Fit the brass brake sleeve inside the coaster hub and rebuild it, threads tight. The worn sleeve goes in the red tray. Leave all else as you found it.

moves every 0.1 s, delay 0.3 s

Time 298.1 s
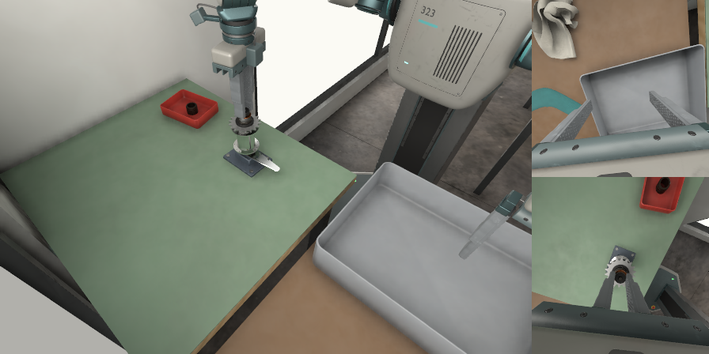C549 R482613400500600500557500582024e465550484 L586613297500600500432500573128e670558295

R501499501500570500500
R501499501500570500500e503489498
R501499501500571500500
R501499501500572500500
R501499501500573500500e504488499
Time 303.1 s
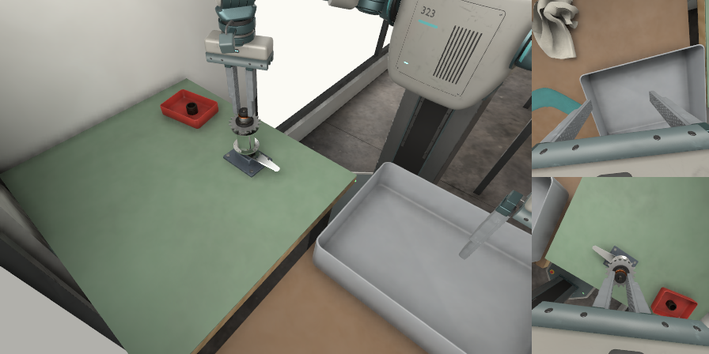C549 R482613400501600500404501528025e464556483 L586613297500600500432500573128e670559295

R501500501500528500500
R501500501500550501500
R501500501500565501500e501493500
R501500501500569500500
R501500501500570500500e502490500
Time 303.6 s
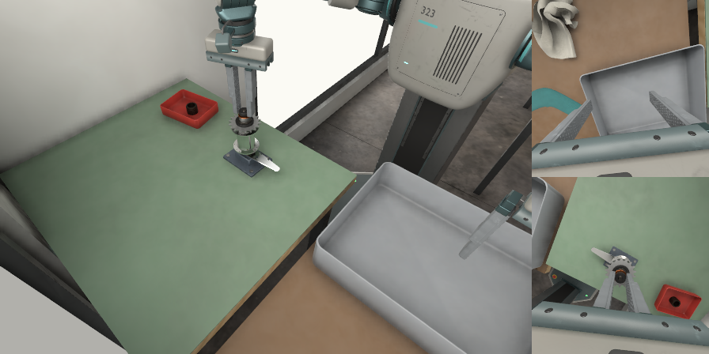C549 R482613400500600500409501542024e464556483 L586613297500600500432500573128e670559295

R501500501500570500500
R501500501500571500500
R501500501500571500500e502491499
R501500501500571500500
R501500501500570500500
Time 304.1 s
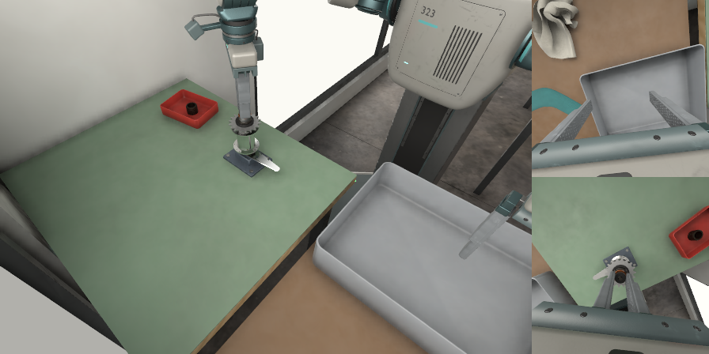C549 R482613400499600500489500599024e465552483 L586613297500600500432500573128e670559295

R501500501500570500500e502491499
R501500501500570500500
R501500501500571500500
R501500501500571500500e503490499
R501500501500571500500
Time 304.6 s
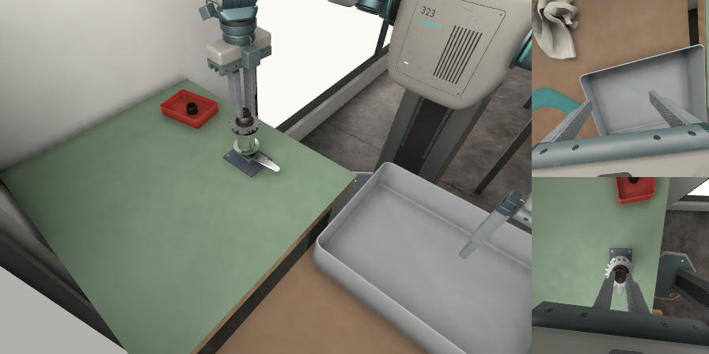C549 R482613400499600500581500559024e466548483 L586613297500600500432500573128e670559295

R501500501500570500500
R501500501500571500500e503490499
R501500501500572500500
R501500501500573500500
R501500501500574500500e504488499
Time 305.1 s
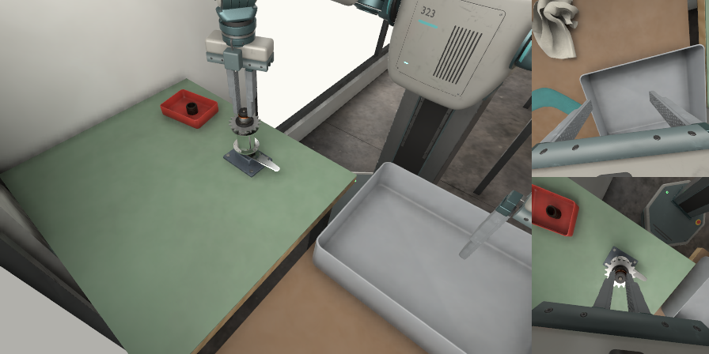C549 R482613400500600501595500468024e467544484 L586613297500600500432500573128e670559295

R501500501500574500500
R501500501500574500500
R501500501500574500500e505486498
R501500501500574500500
R501500501500563500500
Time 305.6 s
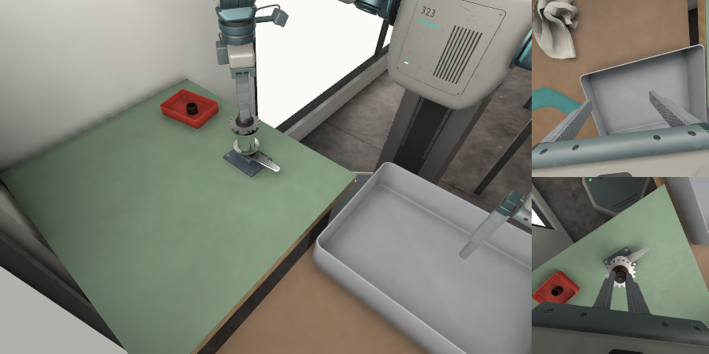C549 R482613400501600500505500400024e469538484 L586613297500600500432500573128e670559295

R501500501500540500500
hold
hold
hold
hold
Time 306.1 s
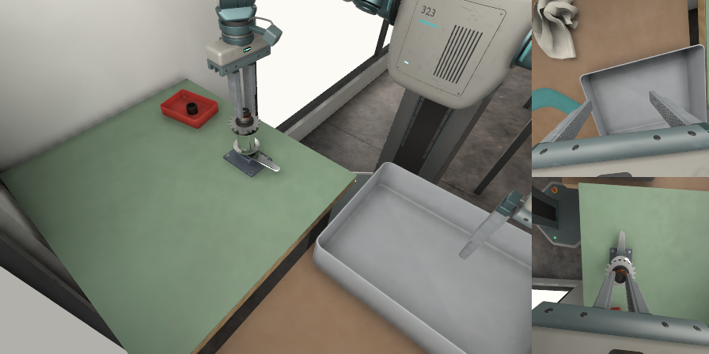C549 R482613400501600500426500433024e471533484 L586613297500600500432500573128e670558295

R501499501500500500510
hold
hold
hold
R500499502500488500500
R500499502500465500500
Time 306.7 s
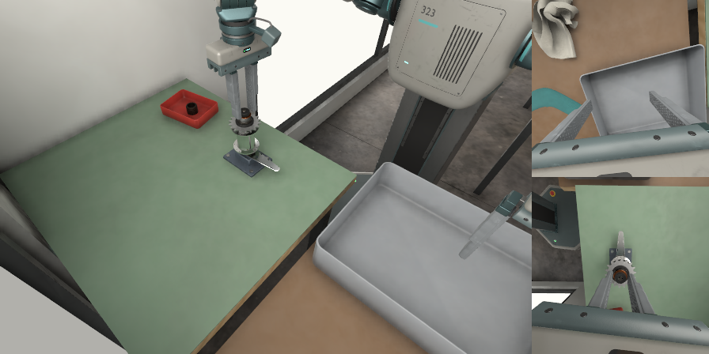C549 R482613400501600500424500435034e471533484 L586613297500600500432500573128e670558295

R500500501500444500500e495513498
R500500501500431500500
R500500501500428500500
R501499501500426500500e495513498
R500499501500426500500
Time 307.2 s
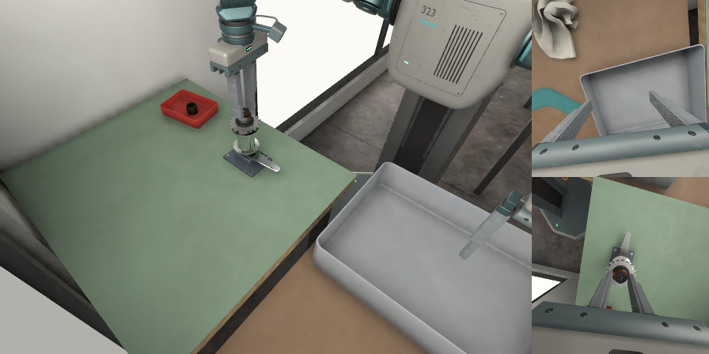C549 R482613400501600500449500414034e470535484 L586613297500600500432500573128e670558295

R500499501500426500500
R500499502500427500500e496513499
R500500501499427500500
R500499501499427500500
R501500501500426500500e497510498
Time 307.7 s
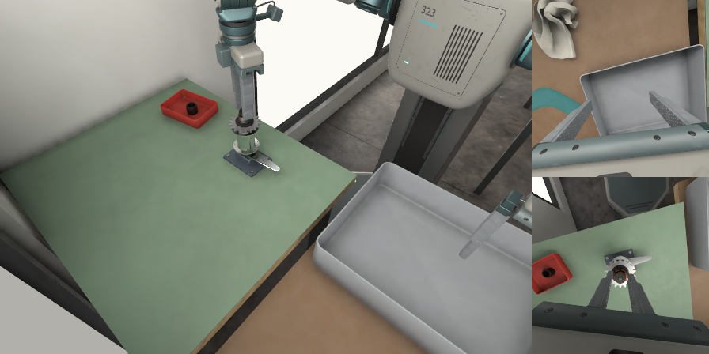C549 R482613400500600501553501415034e468541484 L586613297500600500432500573128e670558295

R501499501500427500500
R501499501500428500500
R501499501500429500500
R500499501500430500500e497511498
R500500501500430500500
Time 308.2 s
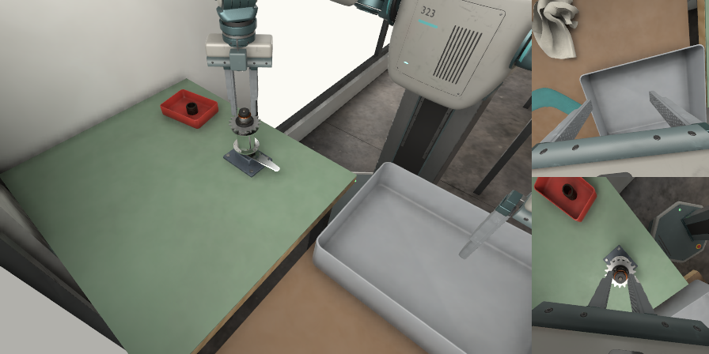C549 R482613400499600500600500508034e467545484 L586613297500600500432500573128e670559295

R500499501500430500500
R501500501500430500500e498509497
R501499501500430500500
R500499501500430500500
R500499501500430500500
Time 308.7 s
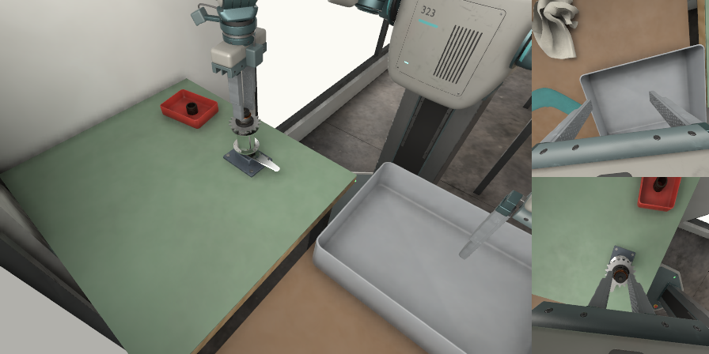C549 R482613400500600500542500591034e465550484 L586613297500600500432500573128e670558295

R500500501500430500500e499507496
R501500501500430500500
R501499501500431500500
R501499502500447500500
R500499502500469500466
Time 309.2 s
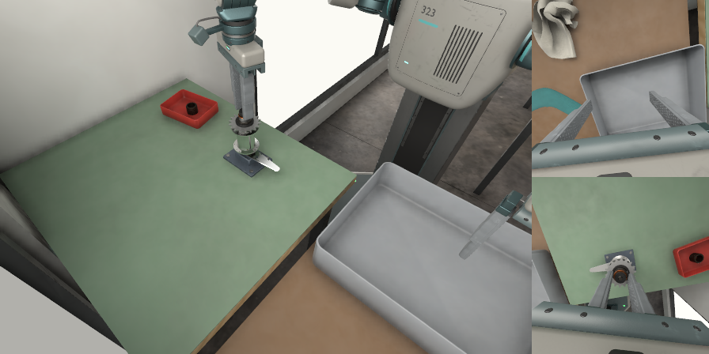C549 R482613400500600499443501582034e464554483 L586613297500600500432500573128e670558295

R500500501500487501500
hold
hold
R501499501500502500500
R501500501500519500500
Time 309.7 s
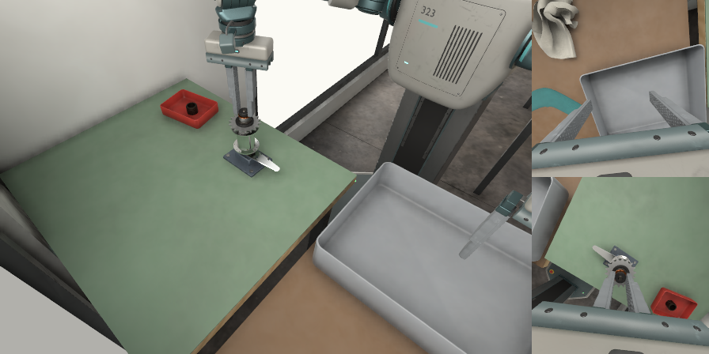C549 R482613400500600500404500527024e464556483 L586613297500600500432500573128e670558295

R501500501500542500500e501494500
R501500501500560500500
R501500501500568500500
R501500501500570500500e502491498
R501500501500571500500
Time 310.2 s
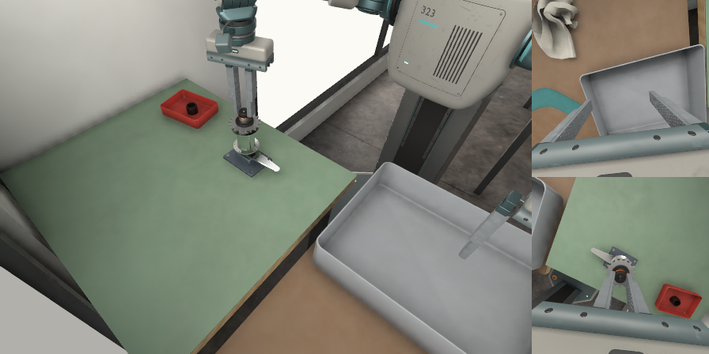C549 R482613400500600500410500544024e464556483 L586613297500600500432500573128e670558295

R501500501500571500500
R501500501500570500500
R501500501500570500500e502491499
R501500501500570500500
R501500501500571500500
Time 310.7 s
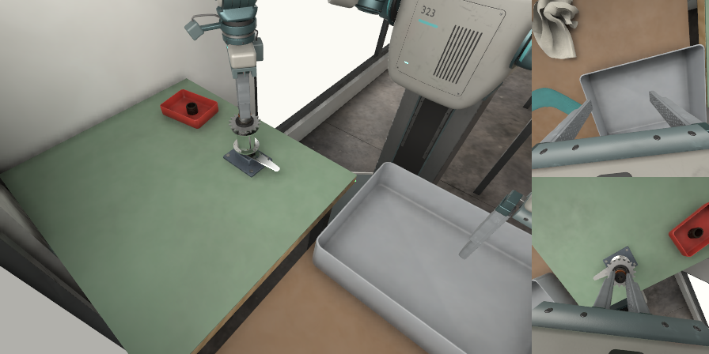C549 R482613400500600500481500598024e465552483 L586613297500600500432500573128e670558295

R501500501500571500500
R501500501500571500500e503490498
R501500501500570500500
R501500501500570500500
R501500501500570500500e503490498
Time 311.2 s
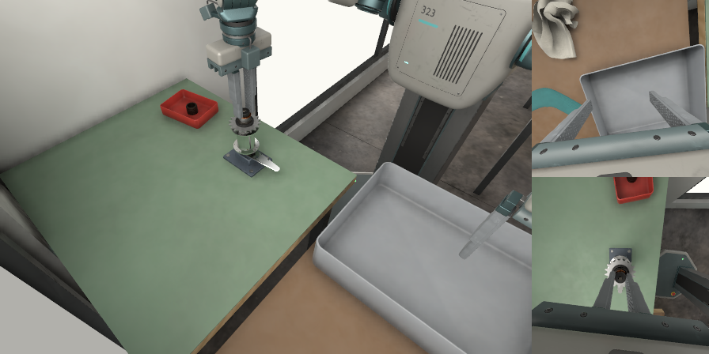C549 R482613400500600500582500557024e466548484 L586613297500600500432500573128e670558295

R501500501500571500500
R501500501500572500500
R501500501500573500500e503490499
R501500501500574500500
R501500501500574500500e505486498
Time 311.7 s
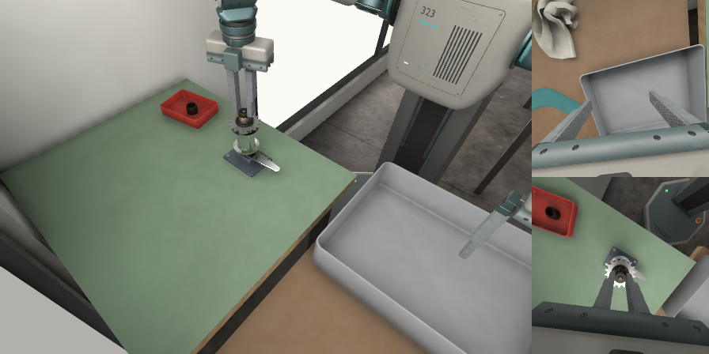C549 R482613400500600500590500457024e467543484 L586613297500600500432500573128e670559295

R501500501500574500500
R501500501500574500500
R501500501500574500500
R501500501500570500500e505486498
R501500501500549500500
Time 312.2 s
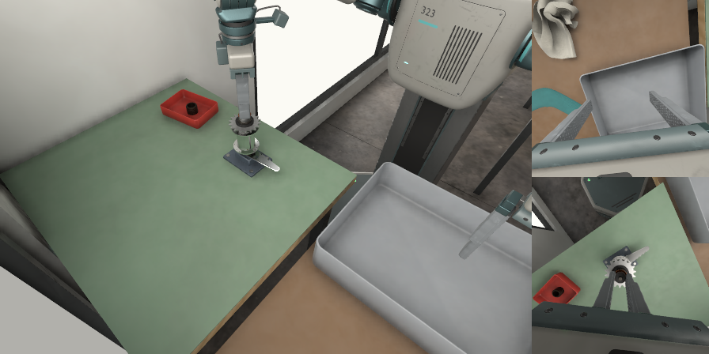C549 R482613400500600500503500400024e469538484 L586613297500600500432500573128e670559295

R501499501500526500500
hold
hold
hold
R501499501500500500510
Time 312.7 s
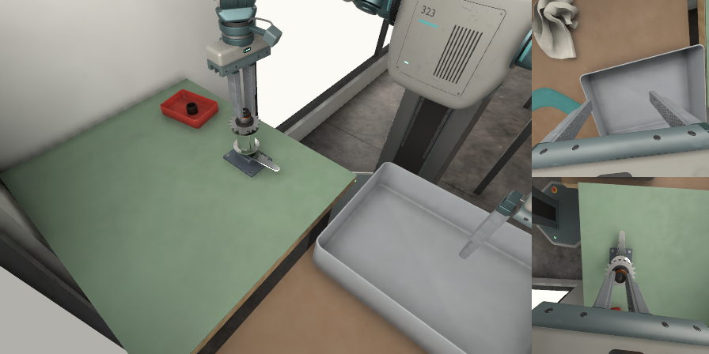C549 R482613400500600500426500433024e471533484 L586613297500600500432500573128e670558295

hold
hold
hold
R500500501500496500500
R500500501500475500500
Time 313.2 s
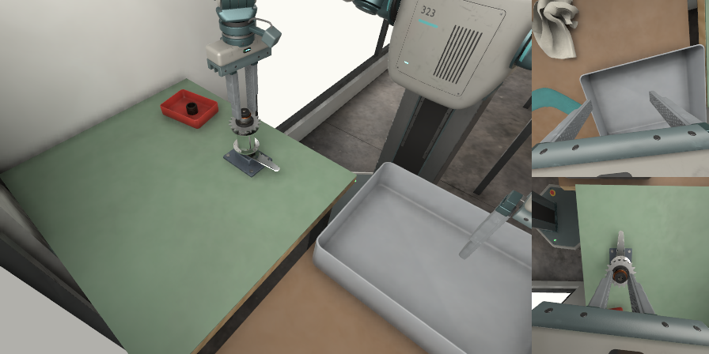C549 R482613400500600500425500434034e471533484 L586613297500600500432500573128e670558295

R500500501500452500500
R500499501500434500500
R500499502500428500500e495514499
R501499502500427500500
R501499501500427500500
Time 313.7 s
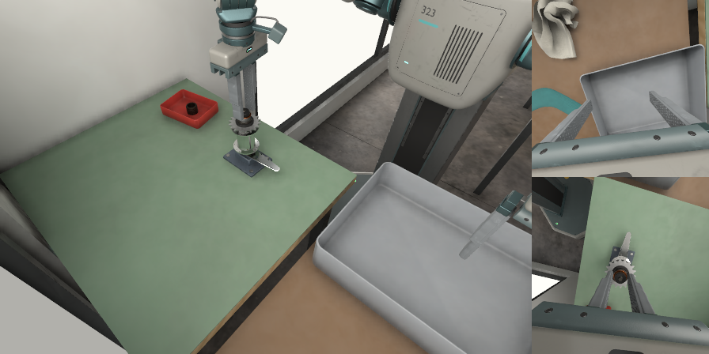C549 R482613400500600500443500418034e470535484 L586613297500600500432500573128e670558295

R501499501500427500500e495514498
R500500501500426500500
R500500501500426499500e496512499
R500500501500426499500
R500499501500427500500
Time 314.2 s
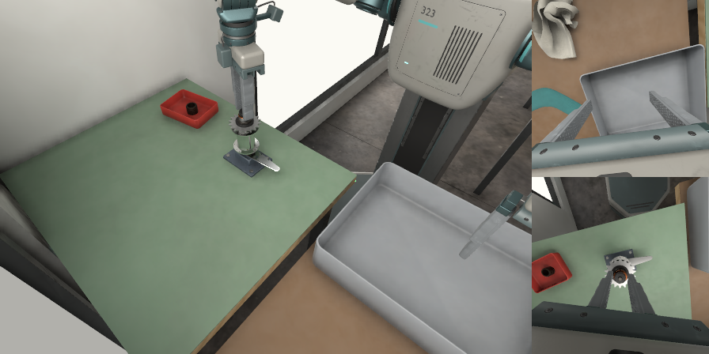C549 R482613400500600501555501416034e468541484 L586613297500600500432500573128e670559295

R501499501499427500500e497511499
R501499501500428500500
R500499501500429500500
R500499501500429500500
R500500501500430500500e497511499
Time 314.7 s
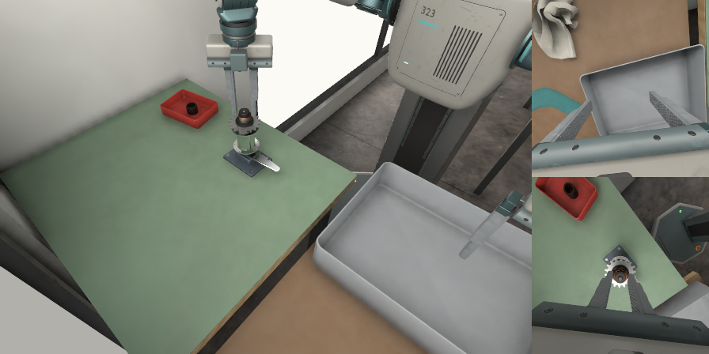C549 R482613400500600500599500510034e466546484 L586613297500600500432500573128e670559295

R501500501500430500500
R501499501500430500500
R501499501500430500500e498509498
R500499501500430500500
R500500502500430500500
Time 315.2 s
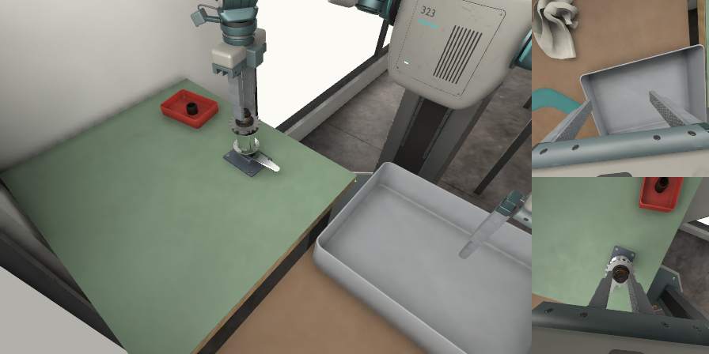C549 R482613400499600500540500592034e465550484 L586613297500600500432500573128e670558295

R500500502500430500500e499507497
R501499501500430500500
R501499501500430500500
R501499501500440500500
R500499501500460500500
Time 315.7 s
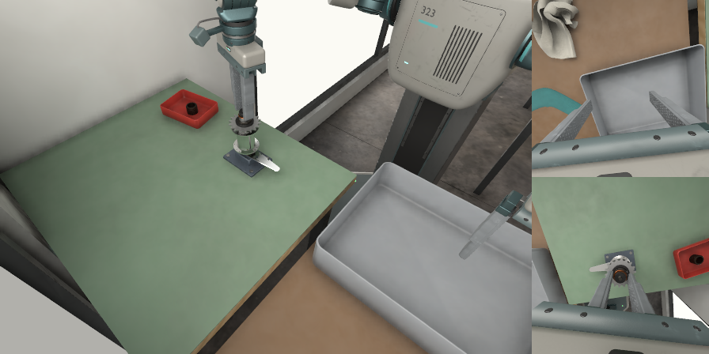C549 R482613400500600499441500581034e464554484 L586613297500600500432500573128e670559295

R500499501500480500466
hold
hold
hold
R501500501500511500500
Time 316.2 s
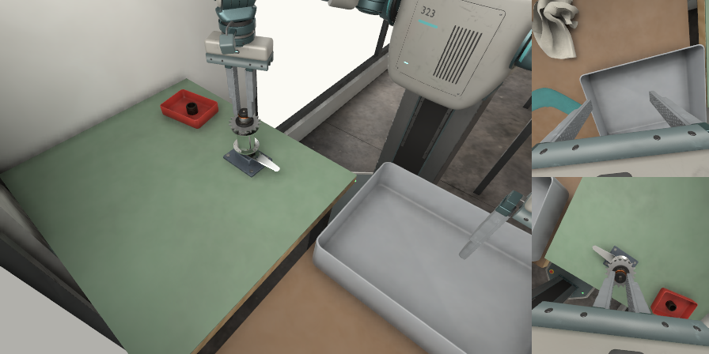C549 R482613400501600500404501526024e464557483 L586613297500600500432500573128e670559295

R501500501500533501500e501494499
R501500501500554500500
R501500501500566500500
R501500501500569500500e502491498
R501500501500570500500
R501500501500570500500
